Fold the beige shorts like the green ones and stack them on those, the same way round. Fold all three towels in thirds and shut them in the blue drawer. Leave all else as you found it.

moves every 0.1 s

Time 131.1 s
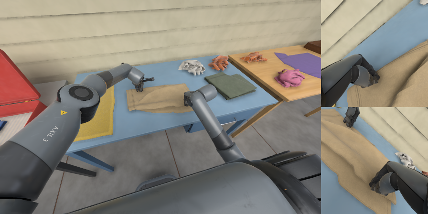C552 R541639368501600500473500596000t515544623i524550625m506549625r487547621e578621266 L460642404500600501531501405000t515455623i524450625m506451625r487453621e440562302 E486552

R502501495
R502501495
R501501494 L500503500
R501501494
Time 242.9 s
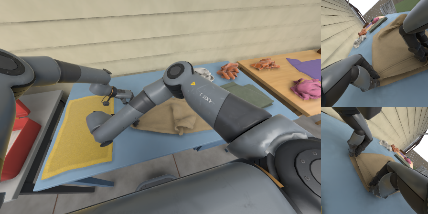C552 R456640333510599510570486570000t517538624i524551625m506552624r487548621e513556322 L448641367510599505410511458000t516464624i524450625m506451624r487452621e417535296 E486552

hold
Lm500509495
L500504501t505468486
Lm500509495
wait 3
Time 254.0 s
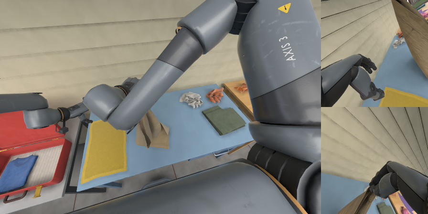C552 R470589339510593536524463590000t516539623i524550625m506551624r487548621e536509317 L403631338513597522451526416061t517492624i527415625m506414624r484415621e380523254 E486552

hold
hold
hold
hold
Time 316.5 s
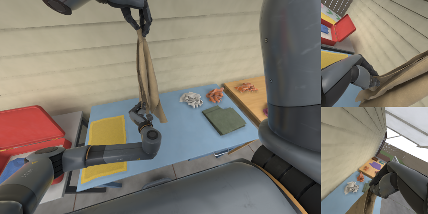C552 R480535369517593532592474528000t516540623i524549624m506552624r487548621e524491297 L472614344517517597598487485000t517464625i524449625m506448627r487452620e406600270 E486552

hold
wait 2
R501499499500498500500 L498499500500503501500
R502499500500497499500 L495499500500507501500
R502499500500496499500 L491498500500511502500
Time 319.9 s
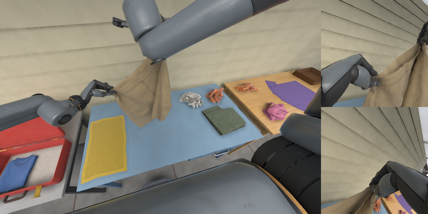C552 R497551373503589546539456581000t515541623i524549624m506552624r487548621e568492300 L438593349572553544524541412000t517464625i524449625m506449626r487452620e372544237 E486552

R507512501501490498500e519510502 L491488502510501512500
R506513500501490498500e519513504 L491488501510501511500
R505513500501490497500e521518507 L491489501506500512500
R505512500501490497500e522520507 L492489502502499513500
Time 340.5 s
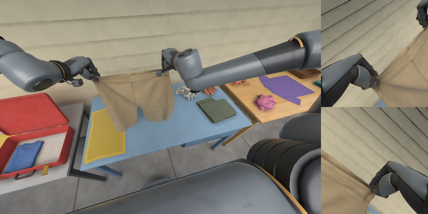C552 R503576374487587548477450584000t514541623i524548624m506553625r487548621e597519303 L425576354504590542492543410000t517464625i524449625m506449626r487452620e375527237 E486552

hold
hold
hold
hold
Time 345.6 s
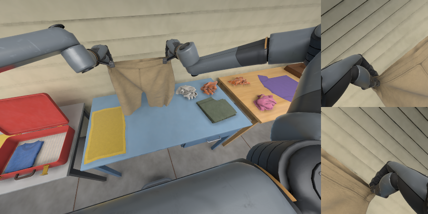C552 R508578410484580558479440578000t514541623i524548624m506553625r487548621e590525312 L430578389495585553508553416000t516464625i524449625m506449626r487452620e384533268 E486552

R507504536504500501500e489512513 L506504536504494500500
R506504535504499501500e488512513 L506504535504494500500
R506505534503499501500e487513513 L505504534503495501500
R505506534 L505506534
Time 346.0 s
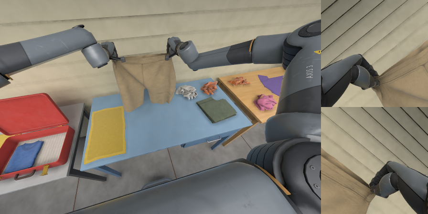C552 R510580426483578561479437575000t514541623i524548624m506553625r487548621e584530317 L432580405490583555514556418000t516464625i524449625m506449626r487452620e393538281 E486552

R505509533500499500500 L505509533500499500500
R505514532499499500500 L504513532499499500500
R505516531498499500500 L504516532499499500500
R505518531498498500500 L504518531
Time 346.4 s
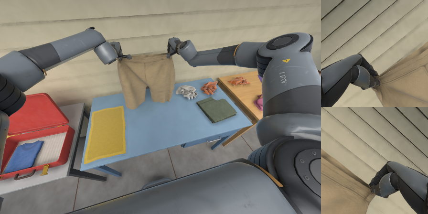C552 R512587440482579558478439576000t514541623i524548624m506553625r487548621e578539323 L434587419490584553516554417000t516464625i524449625m506449626r487452620e406543291 E486552

R505518529499498499500 L504518528499500500500
R504517522 L503516522
R503511515500500500500 L502511515500500500500
R502505506 L500505507
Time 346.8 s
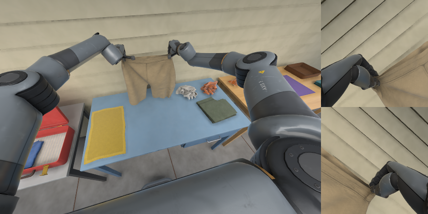C552 R513593449482580557476440577000t514541623i524548624m506553625r487548621e570551327 L435594428490585552516553417000t516464625i524449625m506449626r487452620e418549297 E486552

R500500500500500500500
hold
hold
hold
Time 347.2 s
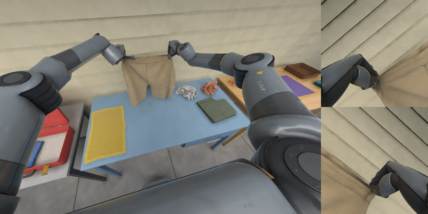C552 R513593450482580557476440577000t514541623i524548624m506553625r487548621e570552328 L435593428490585552516553417000t516464625i524449625m506449626r487452620e420549299 E486552

hold
hold
R501499499
hold
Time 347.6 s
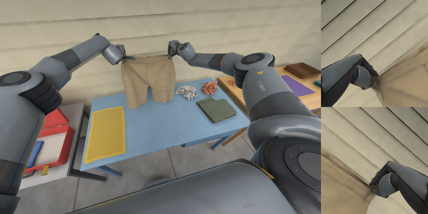C552 R513593449482580557476440577000t514541623i524548624m506553625r487548621e570552327 L435594428490585552516553417000t516464625i524449625m506449626r487452620e419549298 E486552

hold
hold
hold
hold
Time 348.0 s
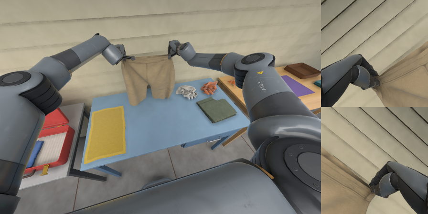C552 R513593449482580557476440577000t514541623i524548624m506553625r487548621e570552327 L435593428490585552516553417000t516464625i524449625m506449626r487452620e419549298 E486552

R502503495 L502503495
R503508489499499500500 L503508490499499500500
R505514483498498499500 L504513484498499500500
R506517479498498499500e516496494 L505516479
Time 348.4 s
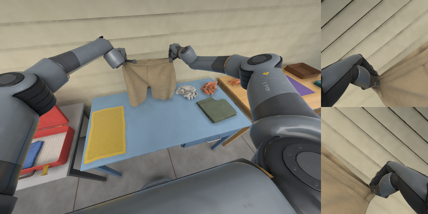C552 R515598444482582555475442577000t514541623i524548624m506553625r487548621e574552326 L437598423490586551517552416000t516464625i524449625m506449626r487452620e416549297 E486552

R506518477498498499500e518498493 L505518477498500499500
R506519477498498499500e517501492 L506519477498499499500
R506520477498499499500 L506520477497499500500
R506518478498499500500 L506518478
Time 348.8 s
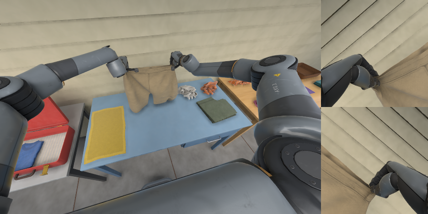C552 R518607435482583552472444578000t514541623i524548624m506553625r487548621e581551323 L439606414490587548518549415000t516464625i524449625m506449626r487452620e409550294 E486552

R507520477497498500500 L505519477498500500500
R507518477498498499500 L506518477498500500500
R506518477498498499500 L506518476498499500500
R506518477 L505519476498499500500
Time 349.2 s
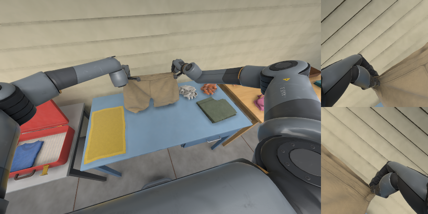C552 R520615425481585549470447579000t514541623i524548624m506553625r487548621e588553319 L442615404490588546518547414000t516464625i524449625m506449626r487452620e404552291 E486552

R506518476498499499500e512501492 L505518476
R506518477498499499500e510499493 L506518477498500499500
R506518478498498499500e510503493 L505519477
R506520477e510504492 L505520477498499500500
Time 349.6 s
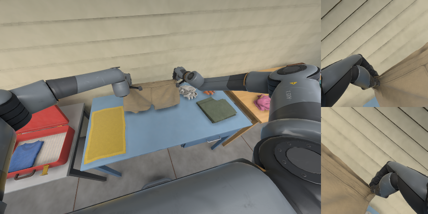C552 R523623415481586547468450580000t514541623i524548624m506553625r487548621e593554316 L445623394491589544519545413000t516464625i524449625m506449626r487452620e401555289 E486552

R506520477498499500500 L506520478
R506520478498499500500 L506519478499500500500
R506520478499499499500 L505520478498500500500
R506520478499499499500 L505520478e499503499
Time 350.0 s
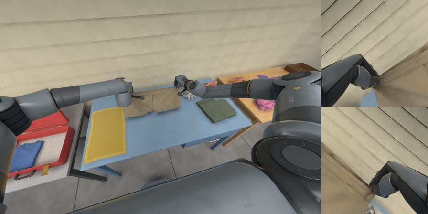C552 R526633405481587545467451581000t514541623i524548624m506553625r487548621e597557312 L447633384491590542520543412000t516464625i524449625m506449626r487452620e399558287 E486552

R506520479499499499500 L506520478499500500500e505491505
R506521479498499499500 L506521479e512485510
R506521479498499500500 L505521479498499500500e514483511
R506520480499499500500 L505520479e515485511
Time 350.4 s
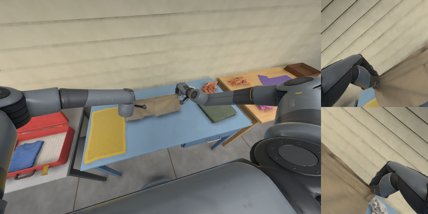C552 R528642396481588543465453581000t514541623i524548624m506553625r487548621e600559309 L450642375491591541520542411000t516464625i524449625m506449626r487452620e402553290 E486552

R505517483499499499500 L504516483e513489510
R503512488 L502511488499500500500e511492507
R501506493 L500506494
hold
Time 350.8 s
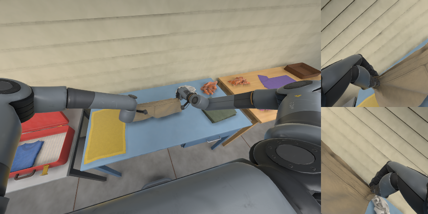C552 R529646392482589542465454581000t514541623i524548624m506553625r487548621e601561308 L451646371491591540520541411000t516464625i524449625m506449626r487452620e407550293 E486552

hold
hold
hold
hold
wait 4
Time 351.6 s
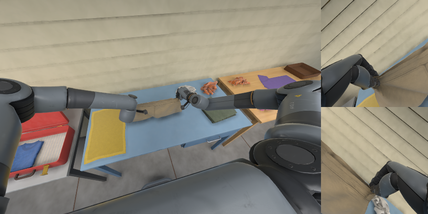C552 R529646392482589542465454581000t514541623i524548624m506553625r487548621e601561308 L451646371491591540520541411000t516464625i524449625m506449626r487452620e407550293 E486552

hold
R502504495500499500500 L501504495e504498502
R503509490499499500500 L502509489e509496504
R505515485 L504514484499500500500e514496508
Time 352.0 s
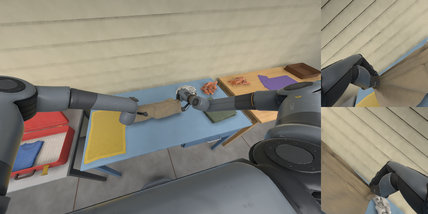C552 R530649389481589541464455582000t514541623i524548624m506553625r487548621e602562307 L452649368491591540521541411000t516464625i524449625m506449626r487452620e409550294 E486552

R505518481499499499500 L505518481e518498510
R506520479 L505520479499499500500e519501510
R506521479499499499500 L505521479499499500500e518504508
R505521479 L505521479e517506507
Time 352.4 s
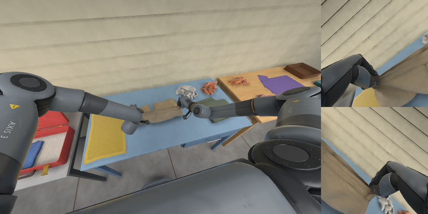C552 R532658380482590540463456582000t514541623i524548624m506553625r487548621e603565305 L454658359491592538521539411000t516464625i524449625m506449626r487452620e416550297 E486552

R505520479499499500500 L505521479499500500500e518507506
R506521479499499499500 L504520479498500500500e518508505
R506521480498499499500 L505520479e518508505
R506521480 L505521479499499500500e517511504
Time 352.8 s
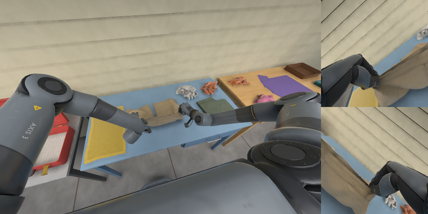C552 R535667371482591538461458582000t514541623i524548624m506553625r487548621e604568303 L457667350492593537521538410000t516464625i524449625m506449626r487452620e424553300 E486552

R506521479499499499500 L505521479499499500500e516513503
R505521479499499499500 L504521480e515514502
R505521479499499499500 L504522479498500500500e514515501
R505521480499499499500 L505521480e513515500
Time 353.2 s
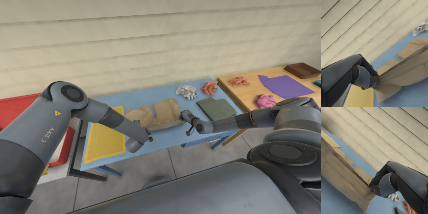C552 R537676362482591536460460582000t514541623i524548624m506553625r487548621e604573302 L459676341492593535522536409000t516464625i524449625m506449626r487452620e431559301 E486552

R505521481498499500500 L505521480499499500500e512517499
R505522480498499500500 L504522480499499500500e512518498
R506522480499499499500 L505522480498500500500e510519497
R506522479499499499500 L505522480e510519496
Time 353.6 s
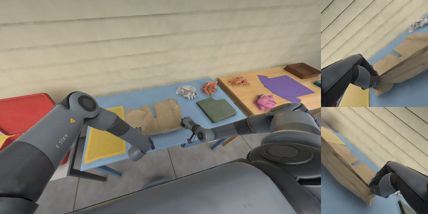C552 R539686354482592534458461582000t514541623i524548624m506553625r487548621e603578300 L461686333492594533523534409000t516464625i524449625m506449626r487452620e436568300 E486552

R506521480498499499500 L505521479499500500500e512518496
R505521480 L504520480499499500500e511519495
R505520480499499499500 L504521480498499500500e509519494
R505521479498498499500 L505521480e509519493
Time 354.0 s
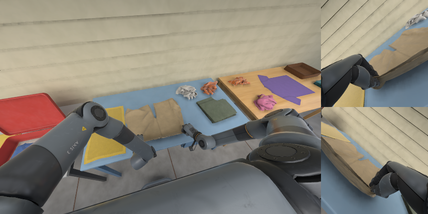C552 R542696345483593532456464582000t514541623i524548624m506554625r487548621e602583298 L464696324492595531524532408000t516464625i524449625m506449626r487452620e441576298 E486552

R505520480498498499500 L505521479498500499500e509519492
R505520479498499498500 L505520478e508518492
R506520479498499498500 L505520478498500500500e508519491
R506520478498498499500 L506520478498499500500e507519490
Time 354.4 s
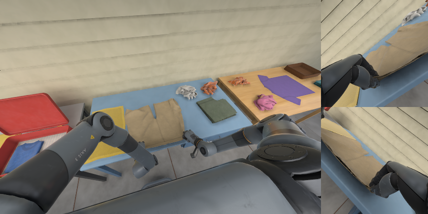C552 R544705336484594529454467582000t514541623i524548624m506554625r487548621e600588296 L466705315493596529524530408000t516464625i524449625m506449626r487452620e444585294 E486552

R506519479498498499500 L506519479498499499500e507517490
R504515483 L504515483
R503510487499499499500 L503510488499500500500
R502505493 L502505493
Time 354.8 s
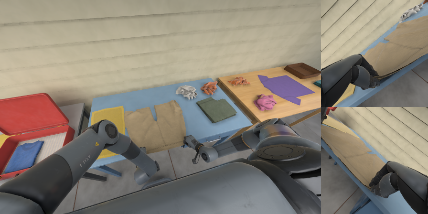C552 R546711329484595527452469582000t514541623i524548624m506554625r487548621e599592294 L468711308493596527525528407000t516464625i524449625m506449626r487452620e447591290 E486552

L500502498499500500500
L499500500
R500500500
hold
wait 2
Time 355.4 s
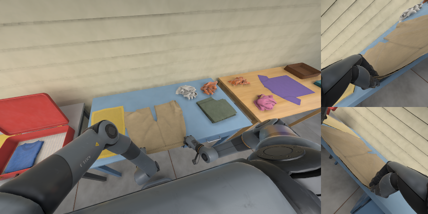C552 R546711329484595527452469582000t514541623i524548624m506554625r487548621e599593294 L468711308493596526525527407000t516464625i524449625m506449626r487452620e447591290 E486552

hold
hold
Re497499505
Re493498511 L499500499
R499500500e490497514
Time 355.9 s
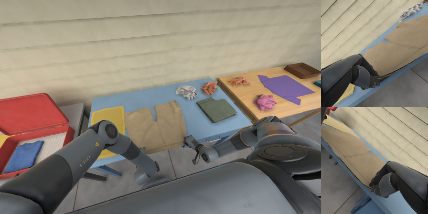C552 R546711329484595527452469582000t514541623i524548624m506554625r487548621e597592296 L468711308493596526525527407000t516464625i524449625m506449626r487452620e447591290 E486552

Re489497514
Re489497514
R501500500501500501500 L501500499501499502500
R501500498504500502500 L502500498502498505500
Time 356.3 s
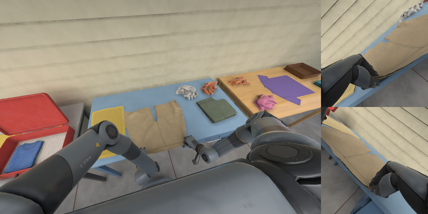C552 R546711329483595528452467582000t514541623i524548624m506554625r487548621e593591301 L468711308491596527525529408000t516464625i524449625m506449626r487452620e447592290 E486552

R502501495507500503500 L503501495502498508500e502511492
R503502494509500505500 L504502493503497511500e500517488
R503504494509500505500 L503503494503497510500e503517487
R499504494509500505500e503520476 L502504494502498507500e505513489
